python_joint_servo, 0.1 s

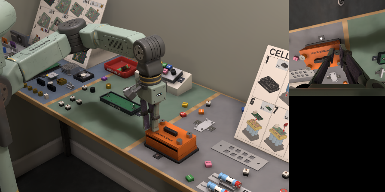R joints 8 96 80 108 81 98 93, 444 -416 74, 0 0 -100, 51 86 0, 15. Torso joints 563. Base. Camera -648 -953 856, 78 40 -49, 43 -90 -5
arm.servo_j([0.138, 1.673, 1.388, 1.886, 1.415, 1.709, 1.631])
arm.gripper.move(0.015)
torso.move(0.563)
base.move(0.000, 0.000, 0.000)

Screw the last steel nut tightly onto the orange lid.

arm.servo_j([0.143, 1.649, 1.374, 1.885, 1.432, 1.731, 2.160])
arm.gripper.move(0.008)
